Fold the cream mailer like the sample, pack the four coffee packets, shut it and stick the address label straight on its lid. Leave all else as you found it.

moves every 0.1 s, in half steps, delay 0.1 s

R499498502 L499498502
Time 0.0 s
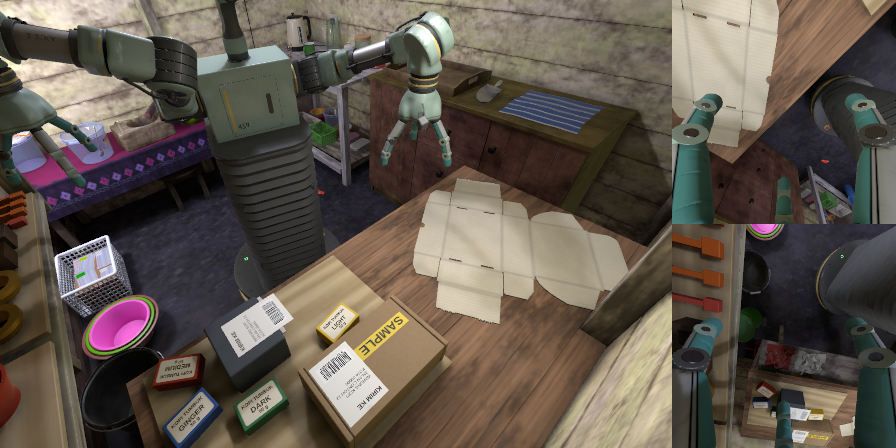C544 R359578384500600500593500537142t500418647i571541647m429541647e418543412 L541602419500600500407500463142t500582647i571459647m429459647e556557487

R499494502 L498494501
R498484501e499490498 L498482501e498486494
R496468501e499474496 L496466501e498470494
R496450501e499456496 L497448503e498452494
R497436503e498442499 L497434503e496440495
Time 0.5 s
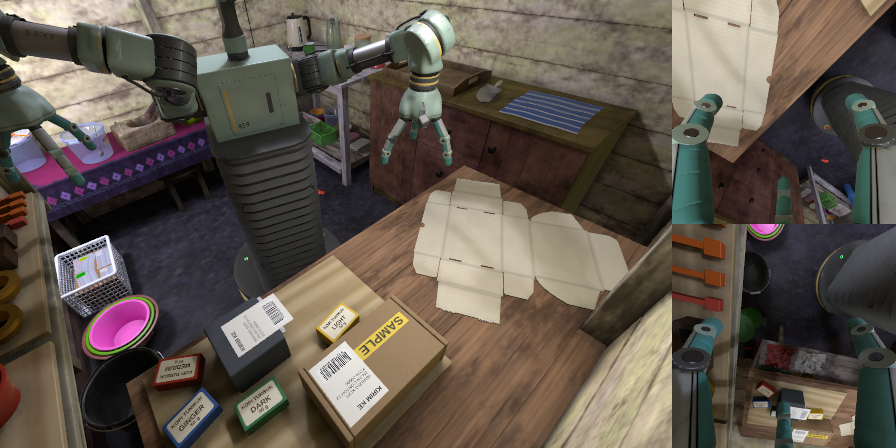C544 R359576384500600500593500537142t500418647i571541647m429541647e418540412 L542599419500600500407500463142t500582647i571459647m429459647e556553487

R497430503e498438501 L497428503e496436493
R499430502e498438501 L499428502e496436493
R498436501e499442498 L498434501e496440493
R498440501e499446498 L498440501e498442494
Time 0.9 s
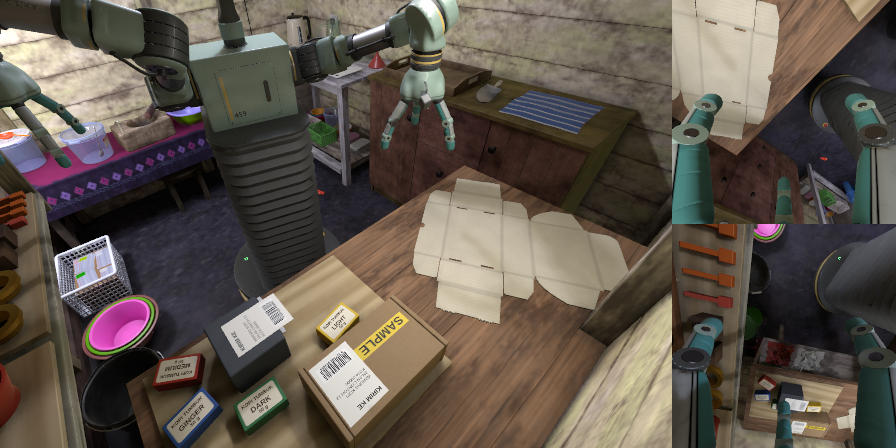C544 R359565384500600500593500537142t500418647i571541647m429541647e417529412 L541589419500600500407500463142t500582647i571459647m429459647e555543487

R498444501e501448498 L498442501e498446494
R497442503e499448498 L497442503e498446494
R497442503e499448498 L497442503e498446494
R497442503e499448498 L497442503e498446494
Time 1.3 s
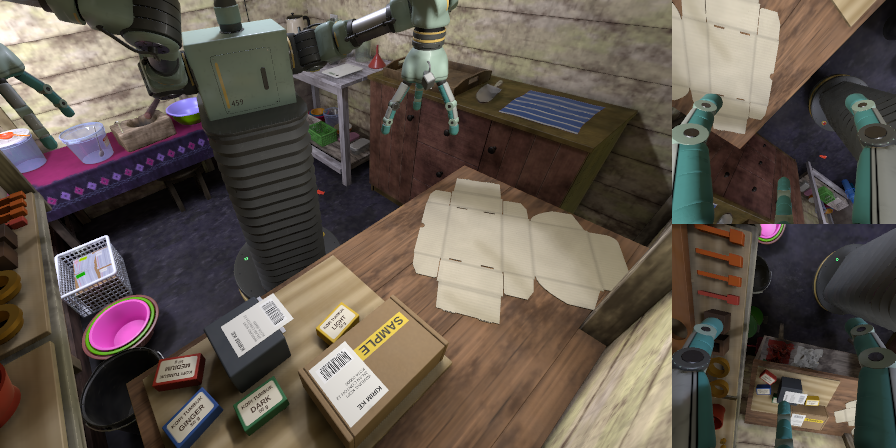C544 R359556384500600500593500537142t500418647i571541647m429541647e417520412 L541580419500600500407500463142t500582647i571459647m429459647e555534487

R497444503e501450496 L499442502e498446494
R498450501e502454493 L498448501e500448494
R498464501e504466493 L498462501e500460494
Re504482493
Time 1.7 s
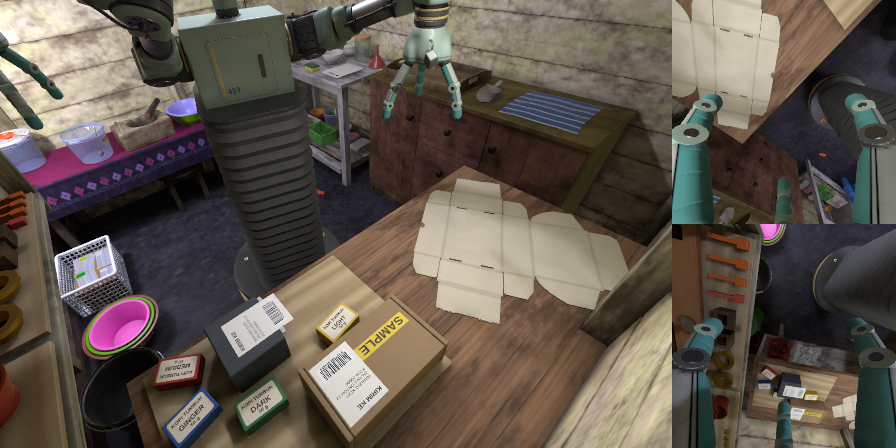C544 R359548384500600500593500537142t500418647i571541647m429541647e418512412 L542571419500600500407500463142t500582647i571459647m429459647e556526487

hold
hold
R497496503
L497494503
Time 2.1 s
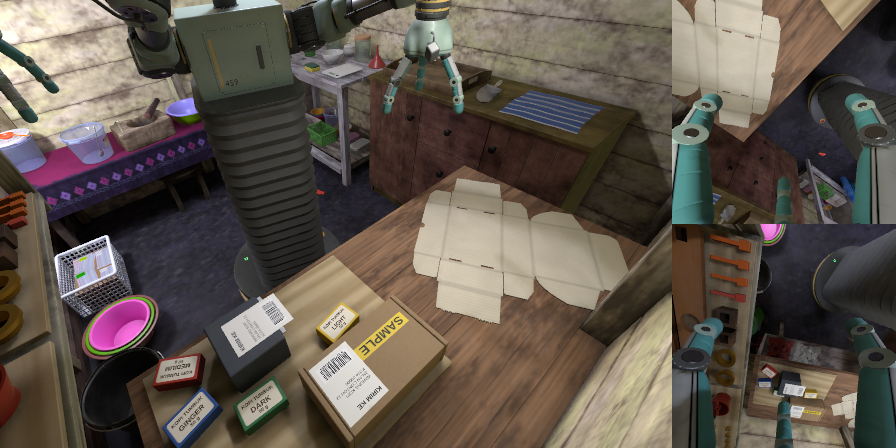C544 R359547384500600500593500537142t500418647i571541647m429541647e418511411 L542570419500600500407500463142t500582647i571459647m429459647e556525487

hold
R499498502t500502500i498499500m502499500
R510504493492492507500t500511500i491495500m509495500
R526512482484482515500t500512500i490494500m510494500
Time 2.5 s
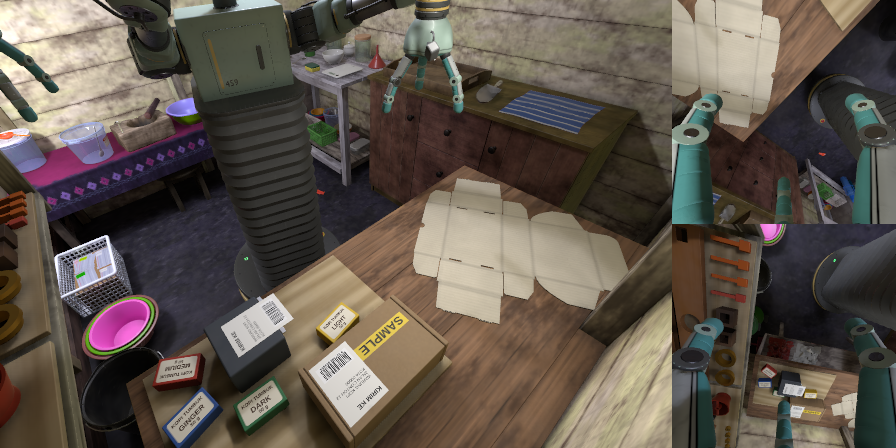C544 R359546384499600499593501537140t500422647i568539647m432539647e418512412 L541570419500600500407500463142t500582647i571459647m429459647e556524487

R540518473476474524500t500510500i491495500m509495500
R549520469473470527500t500507499i491495499m509495499
R551522468471468529500t500506500i497498500m503498500
R549522469469468528500t500505500i497498500m503498500e564614506
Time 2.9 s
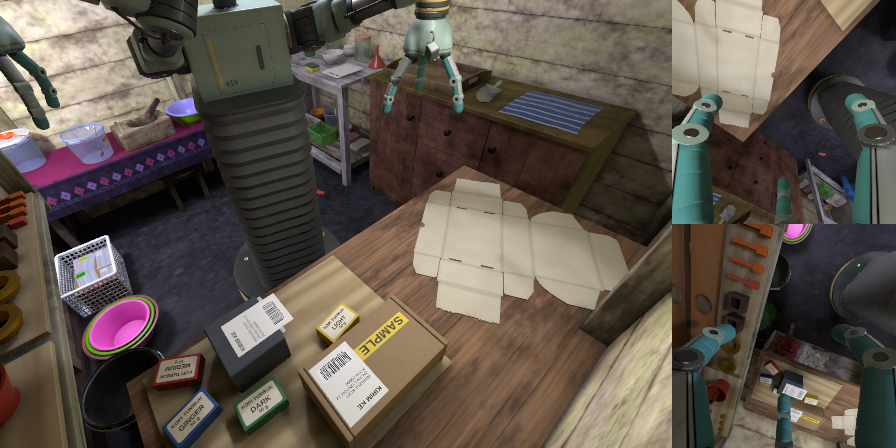C544 R366550379487598485585519549114t500434647i556532647m444532647e430522414 L542570419500600500407500463142t500582647i571459647m429459647e556524487

R547524469469466528500t500499501i494496501m506496501e548642492
R547524467469466528500t500496500i499500500m501500500e531658485
R546526465471466529500t500502500i499500500m501500500e519656488
R548526465471466529500t500511500i489494500m511494500e512650497 Le498502492
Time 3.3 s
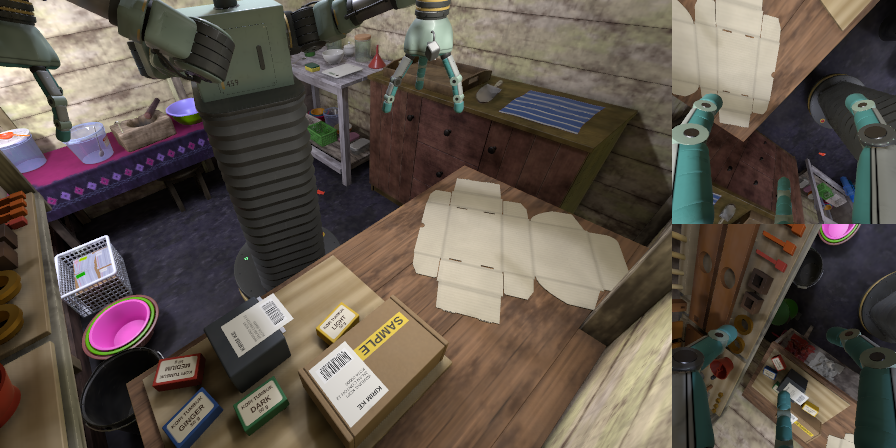C544 R373553373477591466570540559111t500434647i554531647m446531647e436544413 L542570419500600500407500463142t500582647i571459647m429459647e556524487

R549526467471466529500t500502499i500500499m500500499e507642504
R549524467469466528500t500500499e500634508
R547524467469466528500
R545526468471468527500
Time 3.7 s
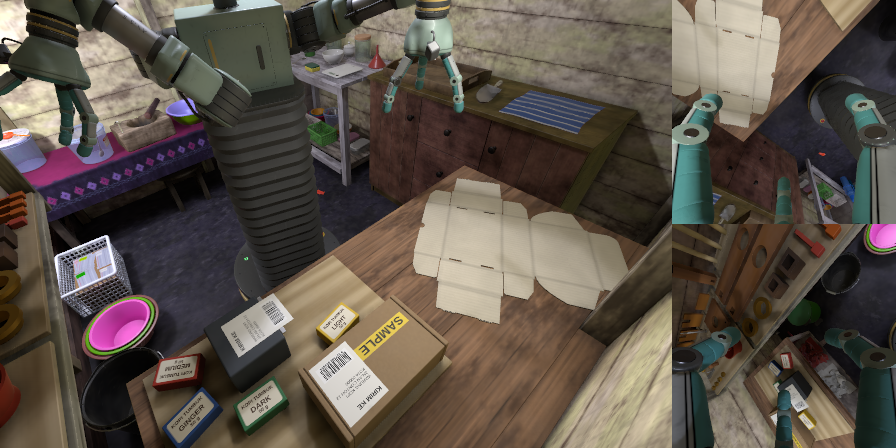C544 R381557367471579447551560561107t500438646i553531646m447531646e437565414 L542570419500600500407500463142t500582647i571459647m429459647e556525487

R544526466471468527500
R544526466471468527500
R544526466469468528500
R545526468469466528500
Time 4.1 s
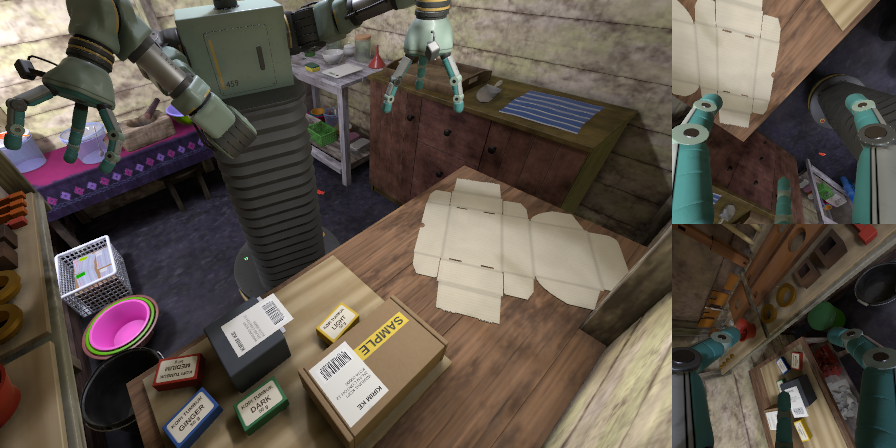C544 R388561361470565430531576557108t500438646i554531646m446531646e433585416 L542570419500600500407500463142t500582647i571459647m429459647e556525487

R545526468469466528500
R545526468471466527500
R544526466471466527500e345614490
R544526466471466527500e315596482
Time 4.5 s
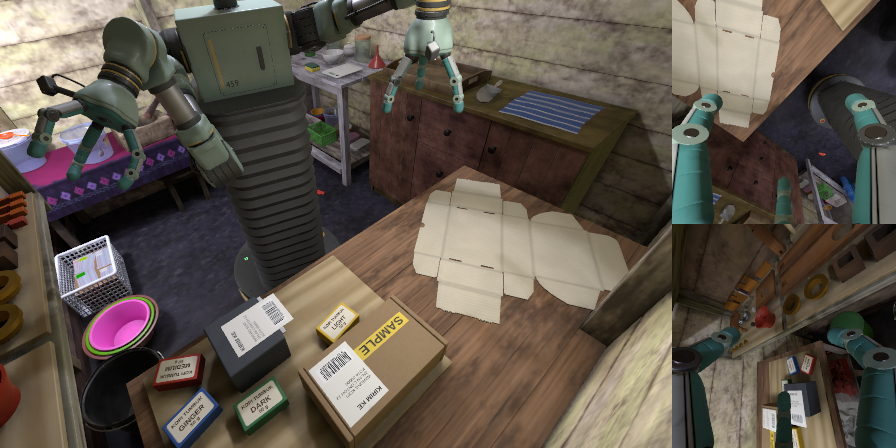C544 R396565355475547415508588547108t500438646i554531646m446531646e416605416 L542570419500600500407500463142t500582647i571459647m429459647e556525487

R544528466471466527500e293574478
R542530467471466529500e294550480
R542530467471466529500
R542528467471466529500
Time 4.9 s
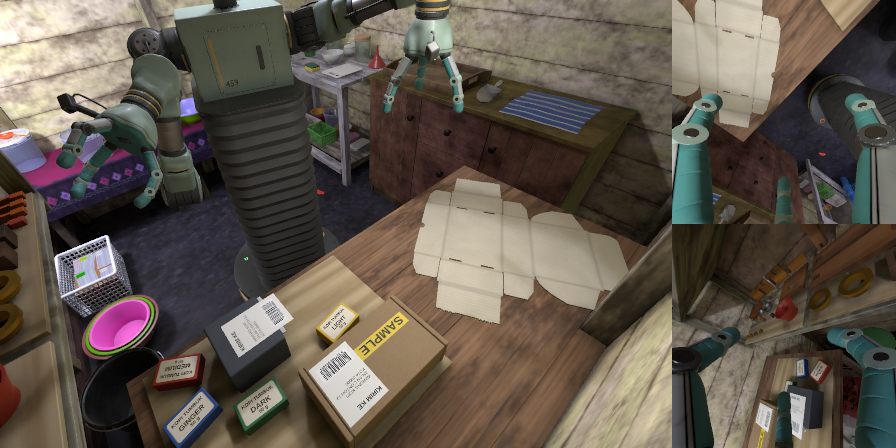C544 R404569349485530406486594532108t500438646i554531646m446531646e387615413 L541570419500600500407500463142t500582647i571459647m429459647e556525487

R544526464471466527500
R546524464470466526500
R546522464468464526500
R546524465469464528500
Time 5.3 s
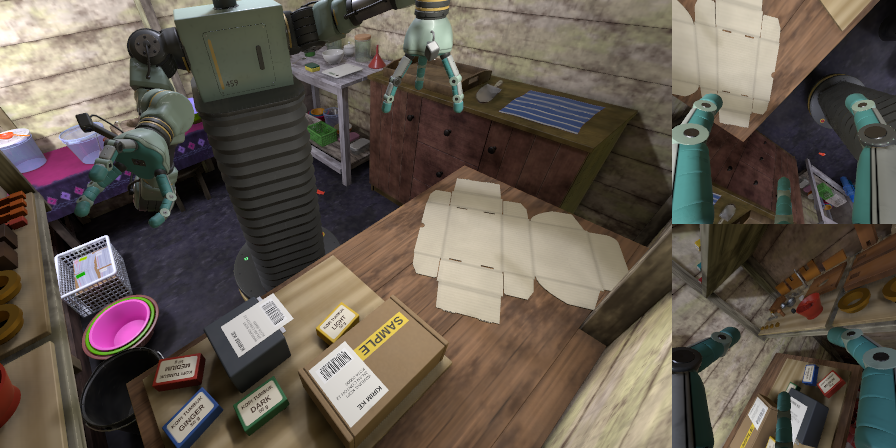C544 R411573343499513401468594513108t500438646i554531646m446531646e371620416 L541570419500600500407500463142t500582647i571459647m429459647e556525487

R544524466469464528500
R544524464469466528500
R544524464469466528500
R546524464469466528500
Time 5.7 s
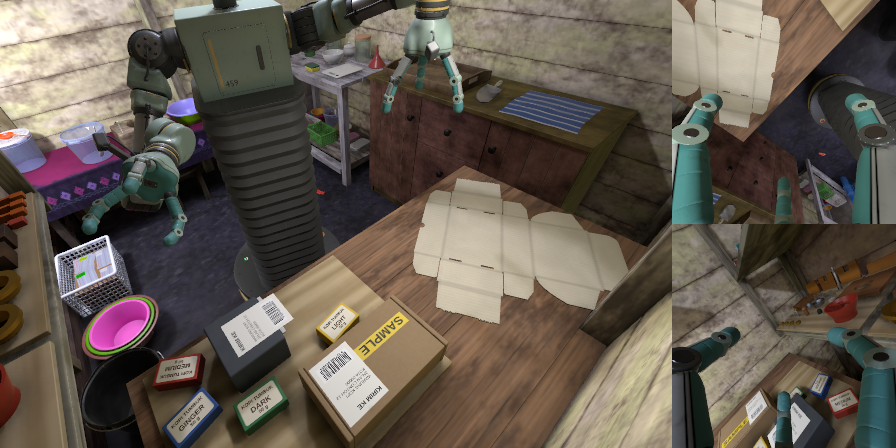C544 R419577338516498401453588491108t500438646i554531646m446531646e360621420 L541570419500600500407500463142t500582647i571459647m429459647e556525487

R546524464471466529500
R544524464469466530500
R542522465469466530500
R542522465469466528500
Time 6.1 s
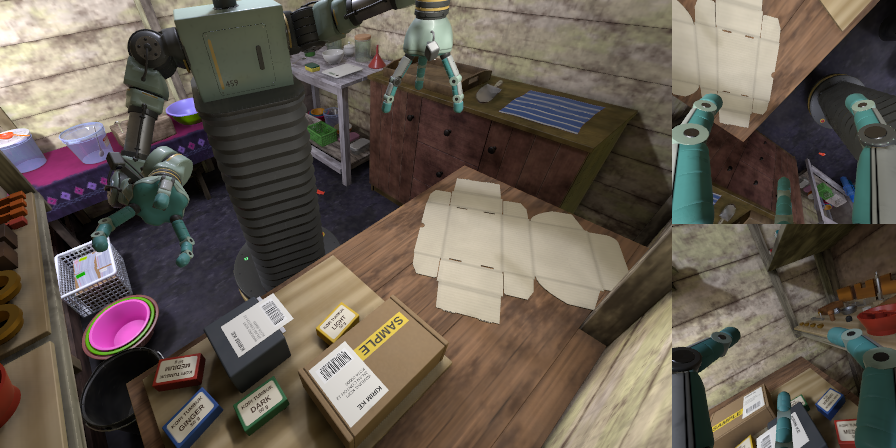C544 R427581332534486407444576468108t500438646i554531646m446531646e353619420 L541570419500600500407500463142t500582647i571459647m429459647e556525487

R532516474477474521500
hold
hold
R502498501
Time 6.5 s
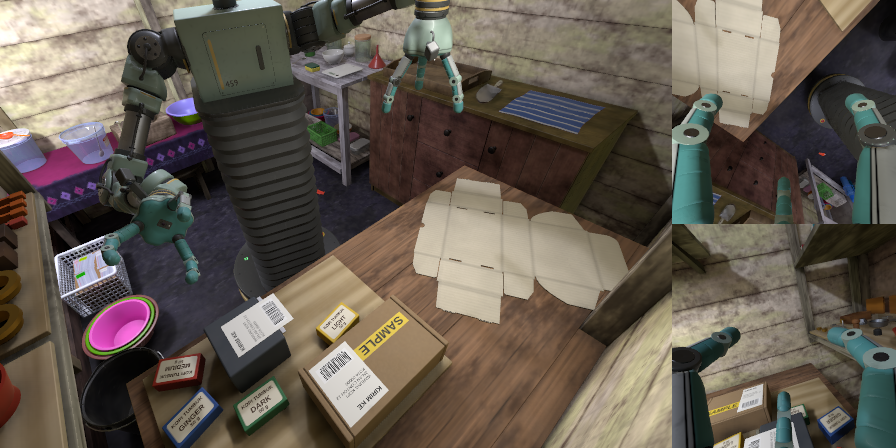C544 R432583328546481413442567455108t500438646i554531646m446531646e350617419 L541570419500600500407500463142t500582647i571459647m429459647e556525487

hold
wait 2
R501494502497498503500
R506490500492498507500
R513482500485496513500
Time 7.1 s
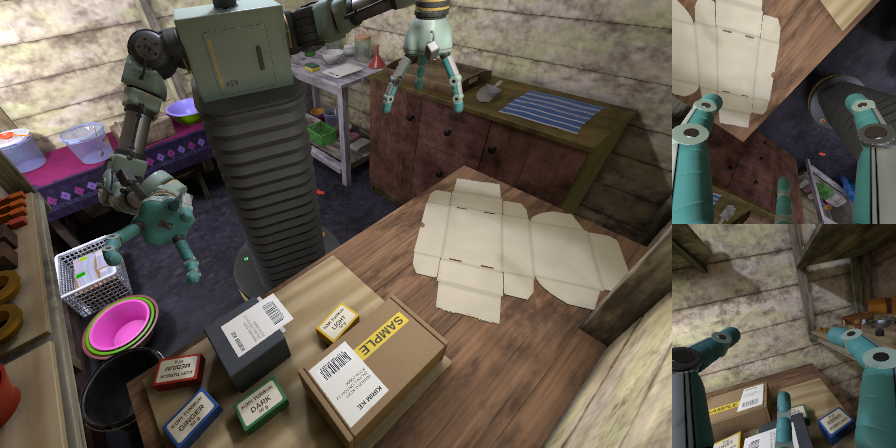C544 R432583328547481414441567454108t500438646i554531646m446531646e350617419 L541570419500600500407500463142t500582647i571459647m429459647e556525487

R523474501478496519500e517494487
R532466501470494526500e520492484
R542458502462494532500e528490481
R551454504453492539500e531486476
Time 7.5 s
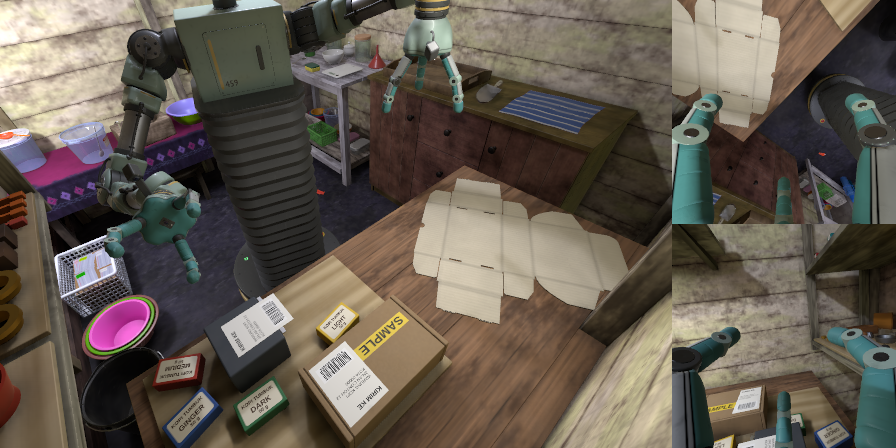C544 R436579328551476417436554445108t500438646i554531646m446531646e353616417 L541570419500600500407500463142t500582647i571459647m429459647e556525487

R561450507447492545500e534480473
R568450511438492552500e535478469
R578452517432490558500e540474465
R585456521425490562500
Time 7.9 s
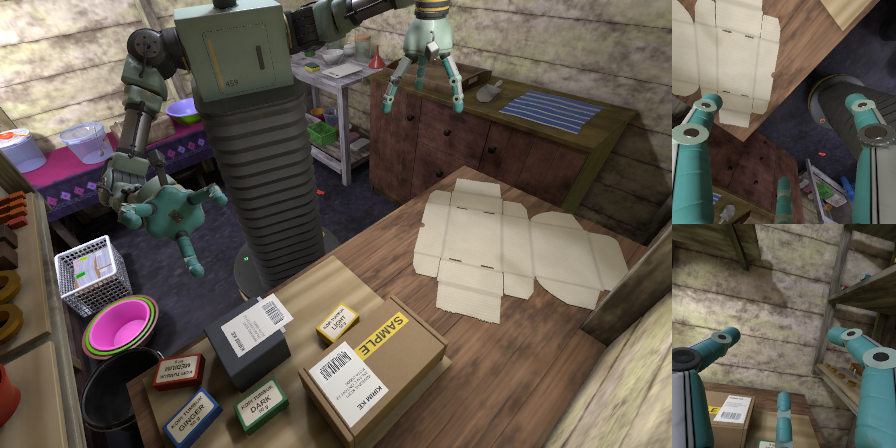C544 R446572329561466428430519431108t500438646i554531646m446531646e357613412 L541570419500600500407500463142t500582647i571459647m429459647e556525487

R591460527417490566500
R597468532412490570500
R601480537405488574500e551456460
R601494539402486577500
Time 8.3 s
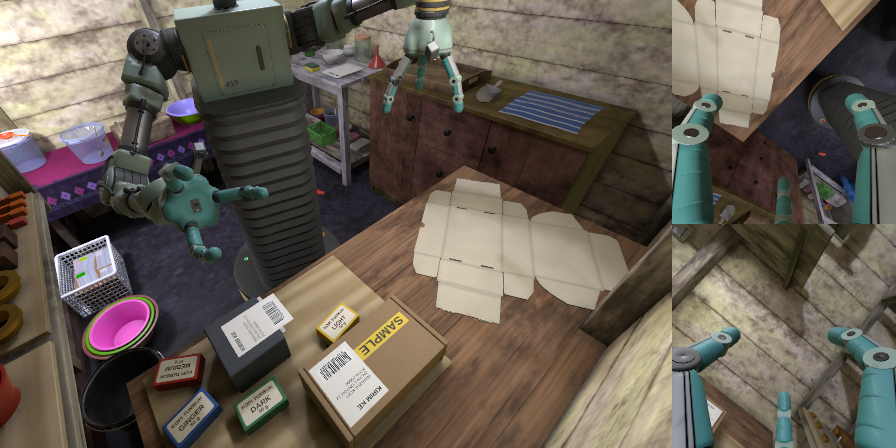C544 R461566334577463448437463432108t500438646i554531646m446531646e364608407 L541570419500600500407500463142t500582647i571459647m429459647e556525487

R597508540396484579500
R591522540394480579500
R582536538390478580500
R571548535390474580500
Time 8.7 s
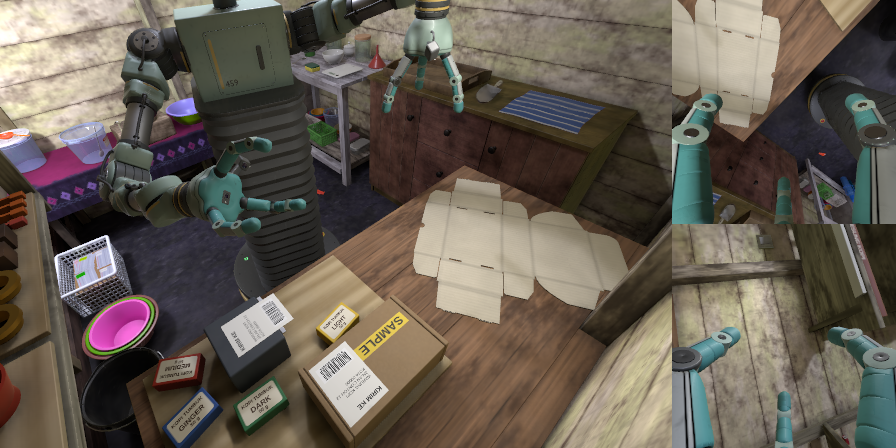C544 R477568340594477473468412465108t500438646i554531646m446531646e372600401 L541570419500600500407500463142t500582647i571459647m429459647e556525487

R555560530390470580500
R538570522393464582500
R519574513397460581500
R501576504401458580500e552426472
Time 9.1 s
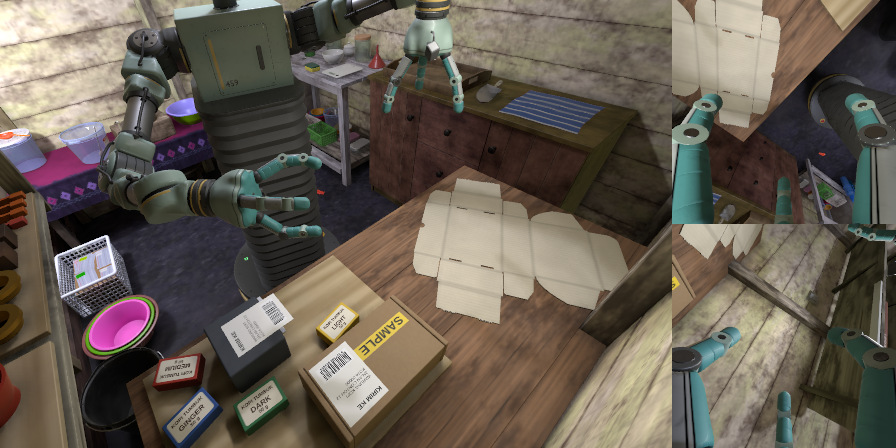C544 R486579345599510494511403521108t500438646i554531646m446531646e379589396 L541570419500600500407500463142t500582647i571459647m429459647e556525487

R484572496408454577500e553430480
R466568489414452576500e551432483
R452560485422450575500e550432485
R437550479430450573500e548430486
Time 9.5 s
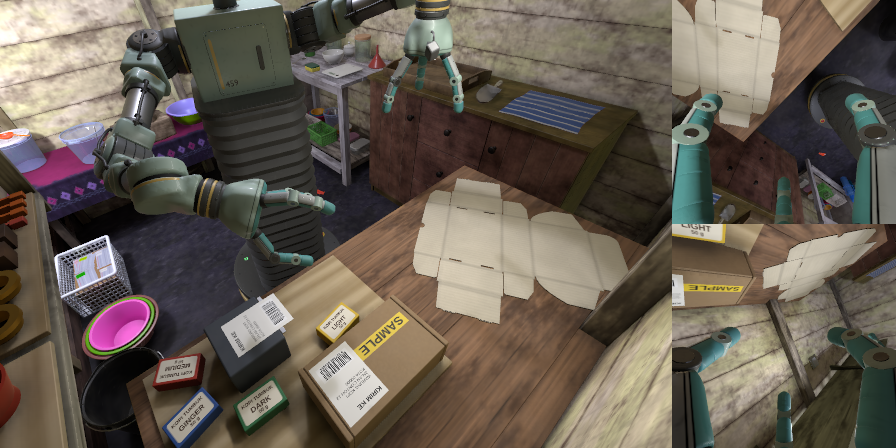C544 R484592345588548502533437570108t500438646i554531646m446531646e386579393 L541570419500600500407500463142t500582647i571459647m429459647e556525487

R430540475438450571500e544434493
R423528473445452566500e542438494
R419518474454454562500
R420508476461458558500
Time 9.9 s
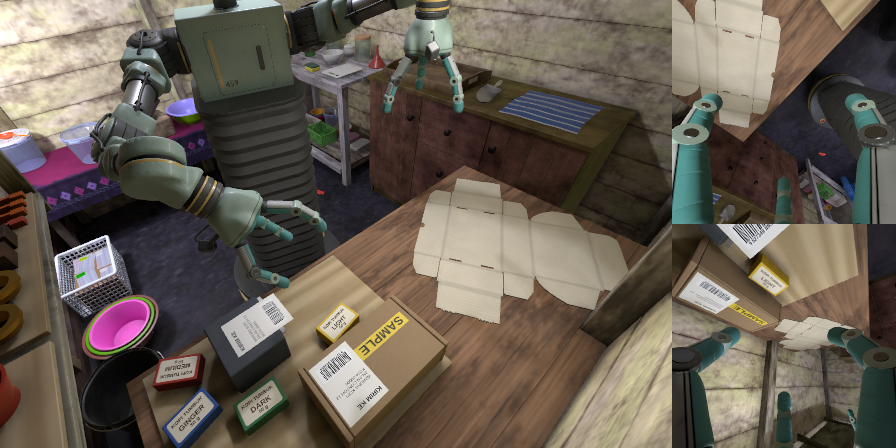C544 R473600340563577501527477594108t500438646i554531646m446531646e391570392 L542570419500600500407500463142t500582647i571459647m429459647e556525487

R422502477468462553500
R427496480474468547500
R437492483480472539500
R446490487486478531500e530470502
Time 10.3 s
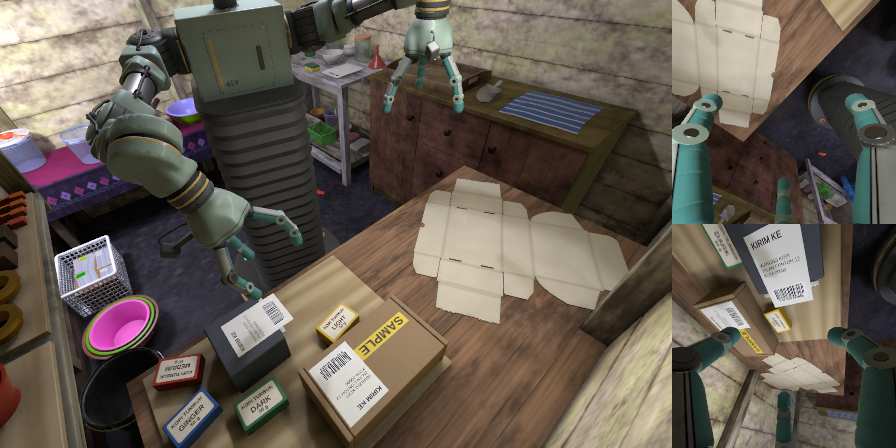C544 R461601336540592496510500600108t500438646i554531646m446531646e393563391 L542570419500600500407500463142t500582647i571459647m429459647e556525487

R458490492490484524500e528480502
R470490496492488517500
hold
hold
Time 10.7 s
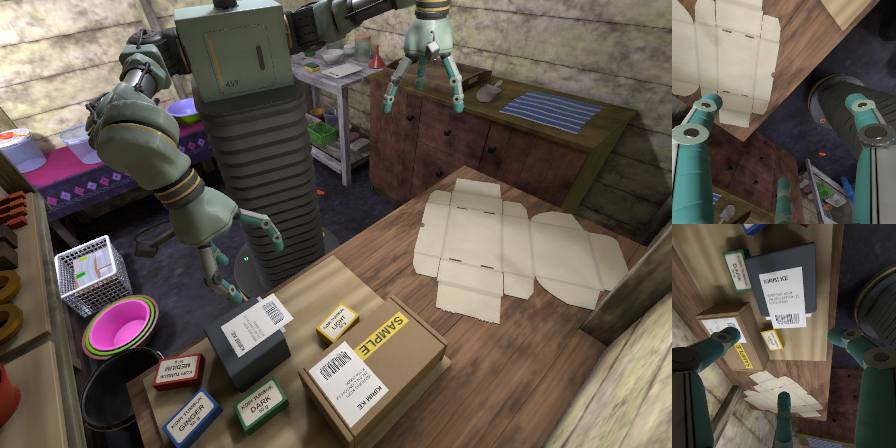C544 R455600334528596494500507600108t500438646i554531646m446531646e395561391 L542570419500600500407500463142t500582647i571459647m429459647e556525487

hold
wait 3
R495496506
R494496508
hold
